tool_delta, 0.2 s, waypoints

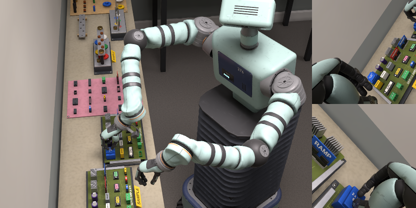R -176 1294 1181, 0 100 -1, -99 0 -12, 0, tips 12 31 103, 13 49 104, 5 37 60. L -22 1134 894, 0 100 0, 99 0 -14, 10, tips 13 -28 105, 18 -51 105, 4 -51 106. Base. Camera 2160, 0 67 74, 100 0 0

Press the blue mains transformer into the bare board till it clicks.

R499501518501499500500t501506498i501494498m500500499 L498498502500500500499i500500501m500500500 B500500500
